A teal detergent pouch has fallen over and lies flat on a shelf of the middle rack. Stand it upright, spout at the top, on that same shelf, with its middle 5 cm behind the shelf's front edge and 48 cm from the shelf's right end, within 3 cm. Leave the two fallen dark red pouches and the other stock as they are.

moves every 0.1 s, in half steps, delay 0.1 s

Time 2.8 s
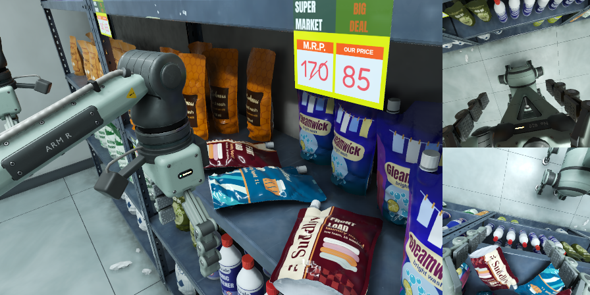C527 R481582339500600500445500583116e422541281 L390574404500600500556500417116e328529460

hold
Re496494502
Re488484506
Re483478510
R500500500499496497500e482480509
R502502501495484489500e483488500
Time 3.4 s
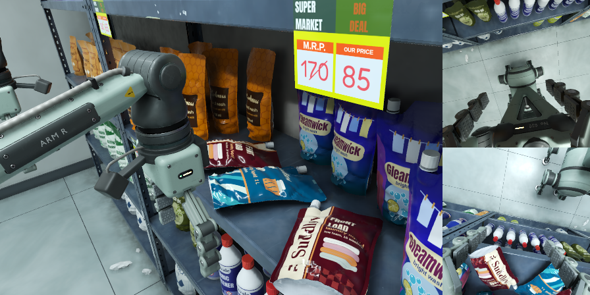C527 R481582339501600500444500583116e419537283 L390574404500600500556500417116e328529460

R503504502491474482500
R506504502490472479500
R506506502492470477500
R505506503492470477500
R503504502490470479500
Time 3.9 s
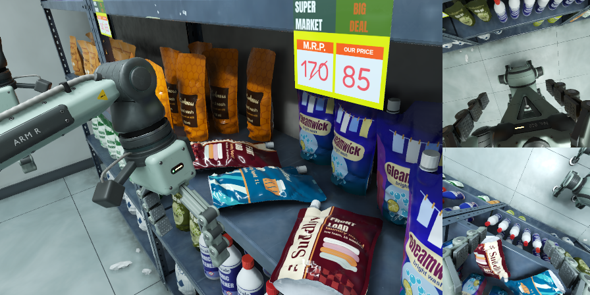C527 R482583340521598494426520564116e415537279 L390574404500600500556500417116e328529460

R505504503490470479500
R505504503490470479500
R503504502490472479500
R503504502492472477500
R505506503490470479500
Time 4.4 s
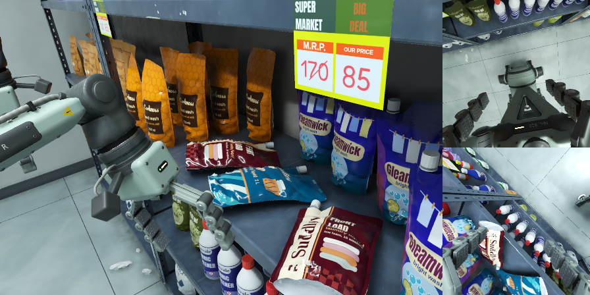C527 R483584341543590494418542539116e412539272 L390574404500600500556500417116e328529460

R505506503490470479500
R505506503490470479500
R505504503490470479500
R505504503492470480500
R503504502492470480500
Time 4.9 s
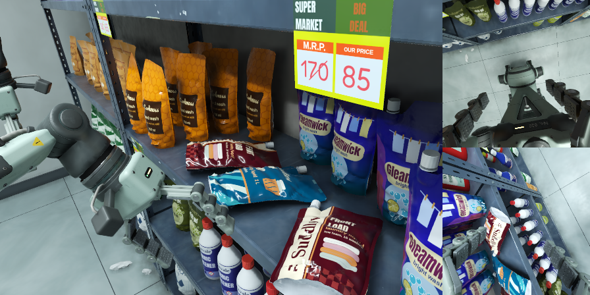C527 R484586342561579502421561510116e411546264 L390574404500600500556500417116e328529460

R503504502490472479500
R504506505490472479500
R504506505490470479500
R505504503490470479500
R505504503490470479500
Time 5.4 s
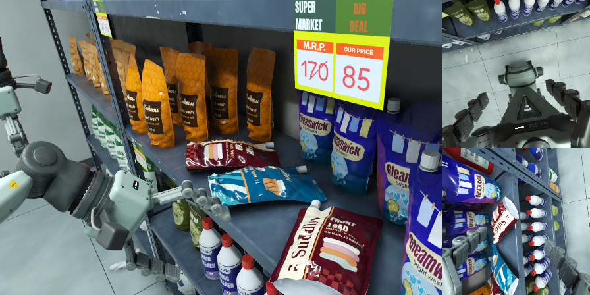C527 R485587343574566515436575483116e411558255 L390574404500600500556500417116e328529460

R503506502490472479500
R503506502492472480500
R503504502492472480500e514596473
R502504504491474482500e506578480
R503504507493478483500e490542483
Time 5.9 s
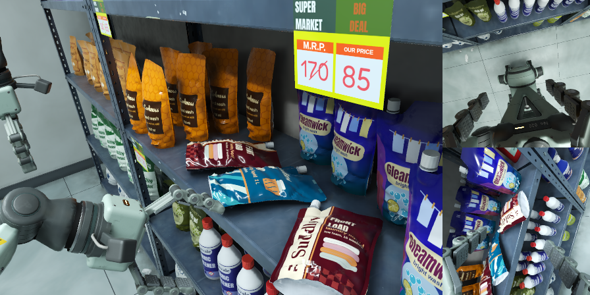C527 R486588344579552531460583462116e413581247 L390574403500600500556500417116e328529460

R503504507493478483500e466500482
R504504505491474482500
R509504516487474484500e487504494
R517504536479478488500
R523506540479484492500
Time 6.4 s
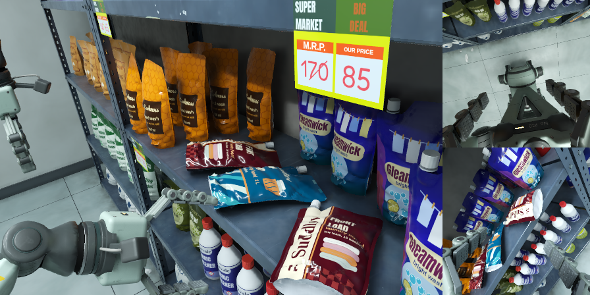C527 R488589349578545544484582445116e412586246 L390574403500600500556500417116e328529460

R520506531484492499500e607630570
R515500527487496501500e591612575
R512498532488496499500
R513502531487496501500
R514500532486496500500
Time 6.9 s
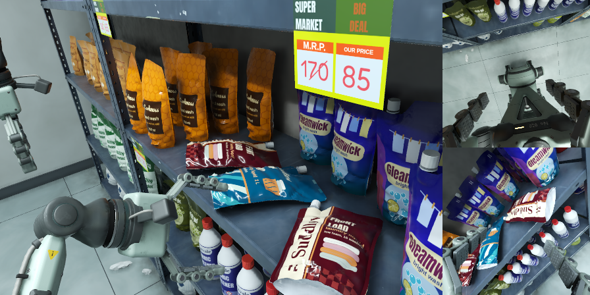C527 R493590357575551542488573433116e434609264 L390574404500600500556500417116e328529460

R525500549478494500500
R534502570471490499500
R540502583466488500500
R538502585464490499500
R540506586465490498500
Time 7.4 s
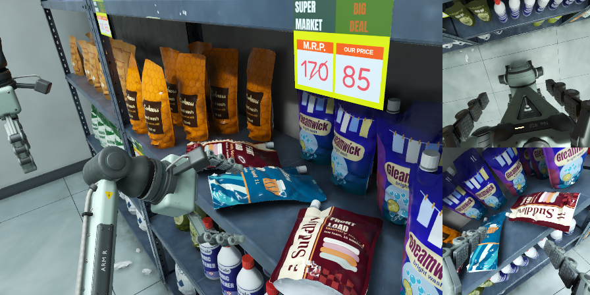C527 R502590376572562533495552414116e451609293 L390574403500600500555500417116e328529460

R543512588467490499500
R545518590467490499500
R545522592468490500500
R546526595468488500500
R548526596470488498500
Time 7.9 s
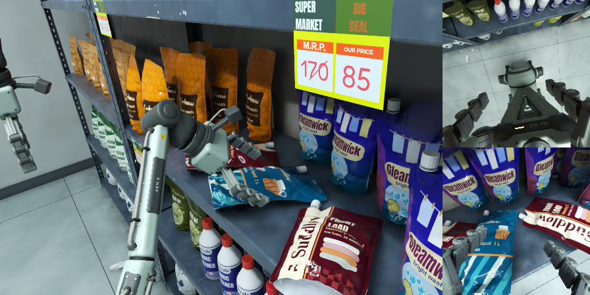C527 R514595401568571518504521402116e456600323 L390574404500600500556500417116e328529460

R549526595470490498500
R547526591471490499500
R529516559482492497500
R511506520
hold
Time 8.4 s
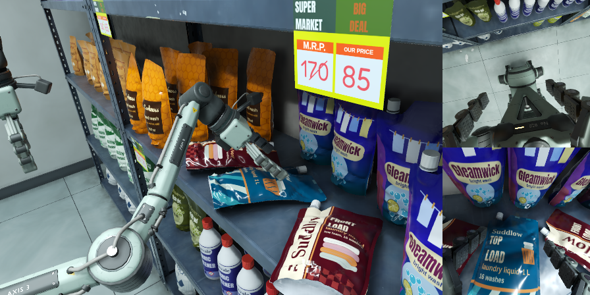C527 R522599420567573507511499401116e452593345 L390574404500600500556500417116e328529460

hold
hold
hold
hold
R501502498
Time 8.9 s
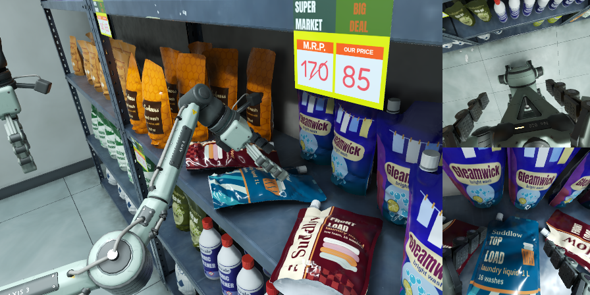C527 R523600419568573508511500401116e452593344 L390574404500600500556500417116e328529460

hold
R501500498
hold
hold
R508522498
R517542497500498500500
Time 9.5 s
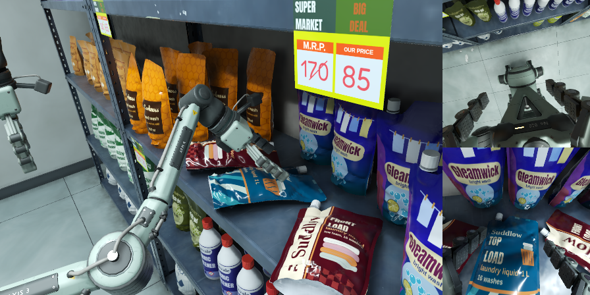C527 R523601419568573508511501401116e453594344 L390574404500600500556500417116e328529460

R518548498
R513540499500498500500
R509532501500498500500
R507530500500498500460
R508530498500500500460
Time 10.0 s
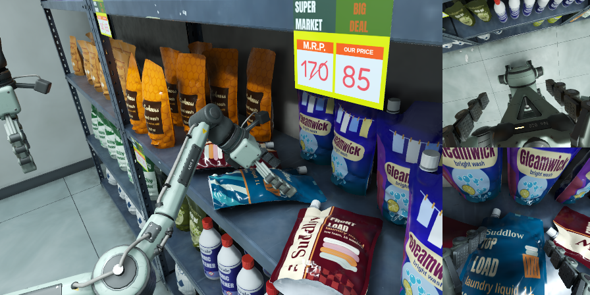C527 R527611419568573510513501401116e453600342 L390574404500600500556500417116e328529460

R508530498497500501490
R507522500497500501490
R504514501499500502490
R502510497499500502490
R502510497497500501490
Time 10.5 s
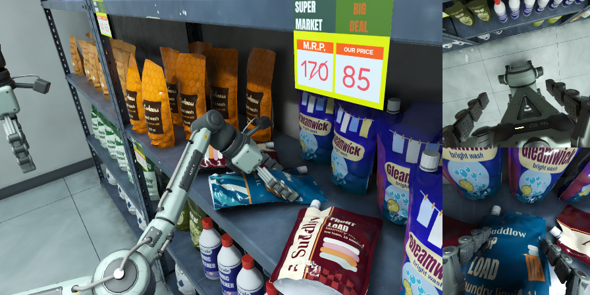C527 R527613419568573510514501401107e453601341 L389574403500600500556500417116e328529460

R501508498497500501490
R499504497499500502490
R498504496499500502490
R499506497499502502490
R498504499500502500490
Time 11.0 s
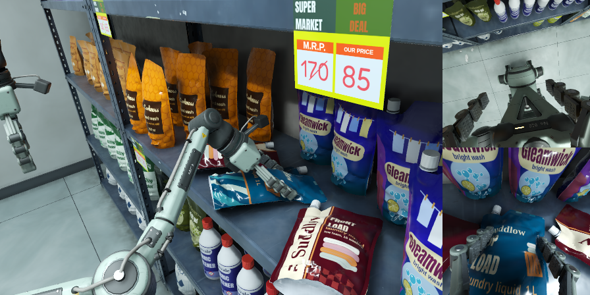C527 R526612419568573510514501401092e453601341 L390574404500600500556500417116e328529460

R497504498498500499490
R501506496497500501490
R502508497499502502490
R502510497499502502490
R503510495499500502490
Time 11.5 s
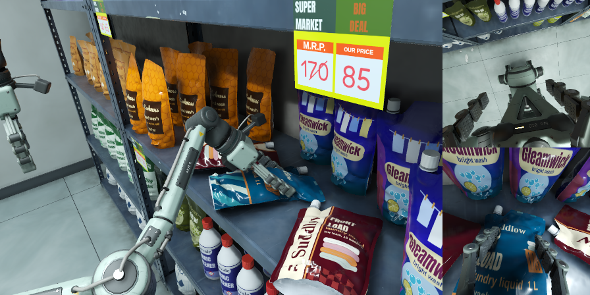C527 R525611419568572510513501401075e453600341 L389574404500600500556500417116e328529460

R505510496499500502490
R505512496499502502490
R504508498499502502490
R504504498498500503490
R504502498498500503490
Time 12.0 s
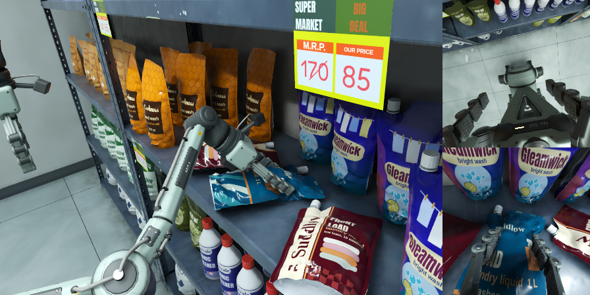C527 R525610419568573509513500401061e453600341 L390574404500600500556500417116e328529460

R504498498499500502490
R502496497499500502490
R502492497500500500490
R502488497500500500490
R501484498501500498490
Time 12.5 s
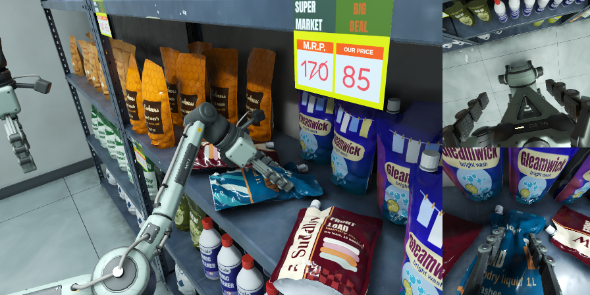C527 R524608419568573509513500401048e453599341 L390574404500600500556500417116e328529460

R498480499502498497490
R499478497503496492490
R498476499504496491500
R497474501504496491500
R498472499505496493500
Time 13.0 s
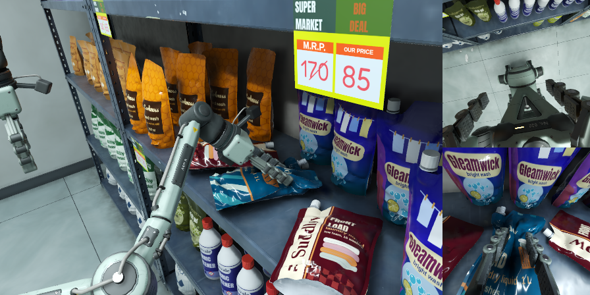C527 R524604419572568513516502401040e454599338 L390574404500600500556500417116e328529460

R497472498505496493495
R494466498504496491500
R493468500505496489500
R496478499
hold
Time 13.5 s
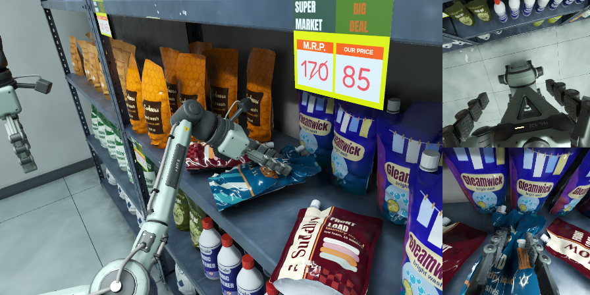C527 R523598418577562518519505402039e455599335 L390574404500600500556500417116e328529460

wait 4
R497494501
hold
R497494501
hold
hold
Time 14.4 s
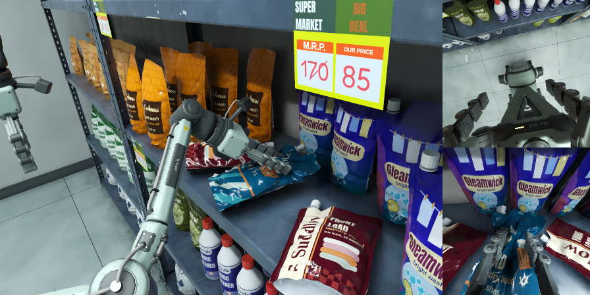C527 R523598419577562518519505402039e455599335 L390574404500600500556500417116e328529460

hold
R492476494506496487500
R485460490510492475500
R481454485512490472500
R483456486512490472500
R483454486513488470500
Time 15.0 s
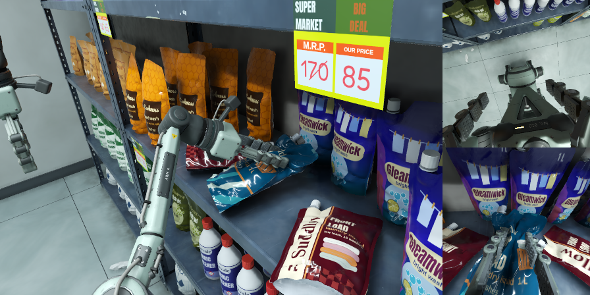C527 R520591417585546526525508404039e456602325 L390574404500600500556500417116e328529460

R483454486515488471500
R483454483515490471500
R483454486513490470500
R482458487513490470500
R480462486513490470500
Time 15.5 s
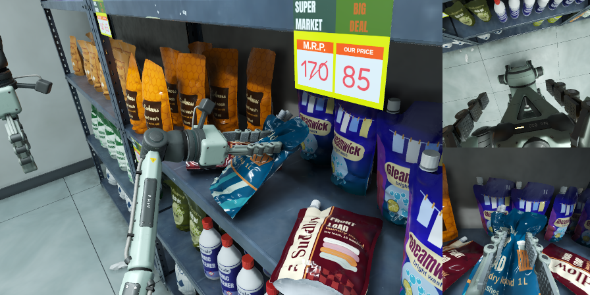C527 R516580413590517539538511408039e455607311 L390574404500600500556500417116e328529460

R477470487513490470500
R476476488513490470500
R476482488515490471500
R475484487515490471500
R475484487513490470500
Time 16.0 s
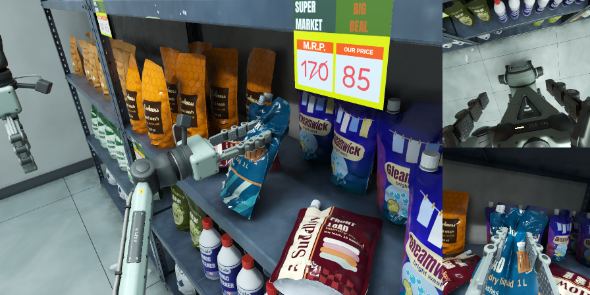C527 R509574410587487548549511414039e452614300 L390574404500600500556500417116e328529460

R475482487514490469500
R473482486514490469500
R472482488514490469500
R473482486514490469500
R475482487514490469500
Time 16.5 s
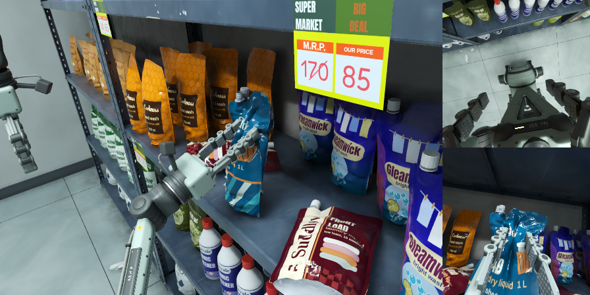C527 R502572406574459553560506420038e447623292 L390574404500600500556500417116e328529460

R475482487516490470500e485530490
R474482489515492471500
R483486493508494481500
hold
R498492499502500497500
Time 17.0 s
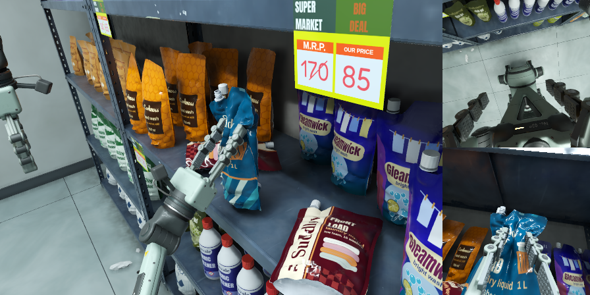C527 R497569404560440553567500426038e445628290 L390574404500600500556500417116e328528461

hold
hold
R500506500
R500522500
R499528502
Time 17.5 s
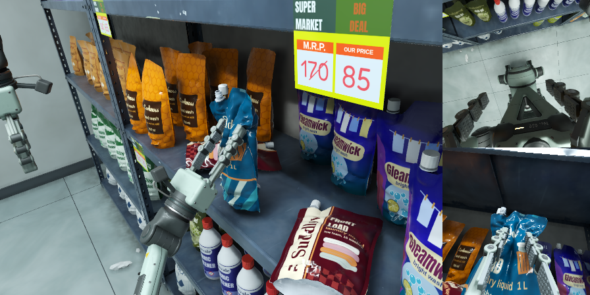C527 R497571403559439553567500425038e444629290 L390574404500600500556500417116e328528461

R497522501
R498514499
R500512500
hold
R501506503500500500500
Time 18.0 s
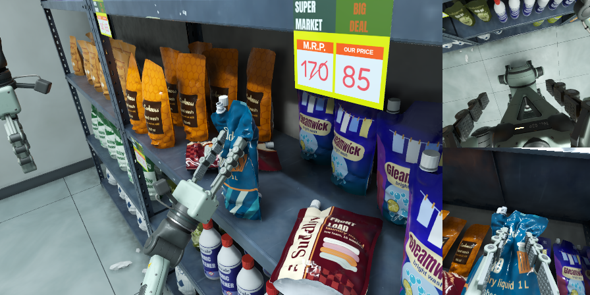C527 R497576403559438552566500425038e443632290 L390574404500600500556500417116e328528461

hold
hold
hold
hold
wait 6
R498502499500500500540
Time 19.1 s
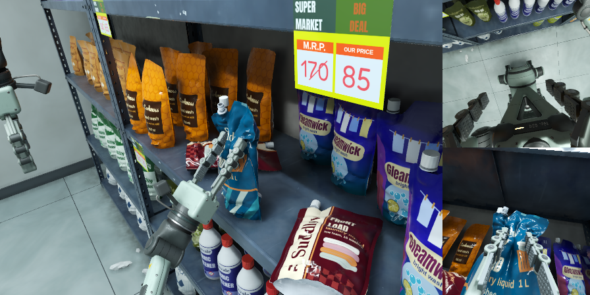C527 R497577403559438552566500425038e443632290 L390574404500600500556500417116e328528461

R497498498500500500540
R495494497500500500540
R493492495500500500540
R493492493500500500540
R493494493498500499540
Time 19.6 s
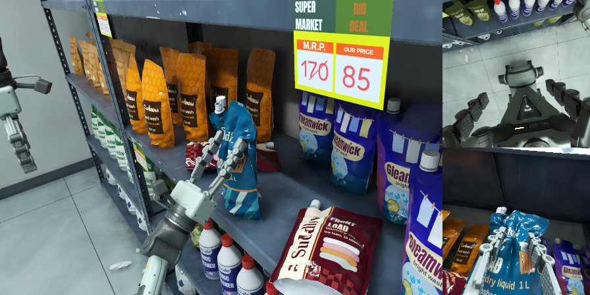C527 R495576402559439552566501425060e443631289 L390574404500600500556500417116e328528461

R493498493498500499540
R493498495501500498540
R495500497501500498535
R498502499500500500500
hold
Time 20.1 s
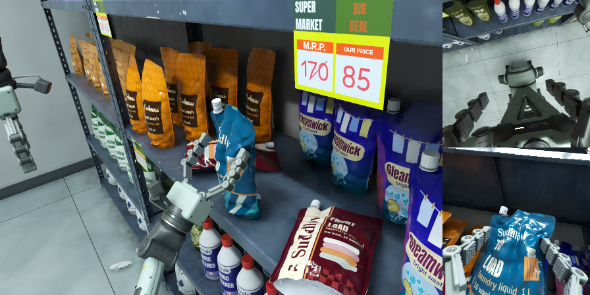C527 R494575401559438552566500425116e442631287 L390574404500600500556500417116e328528461

hold
hold
hold
hold
hold
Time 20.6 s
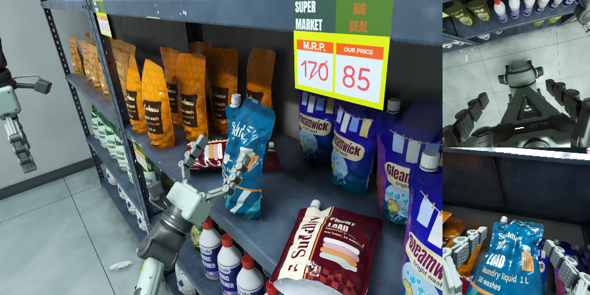C527 R494576401559438552566500425115e442631287 L390574404500600500556500417116e328528461

hold
R498512499
R495522494
R491528492
R490528490
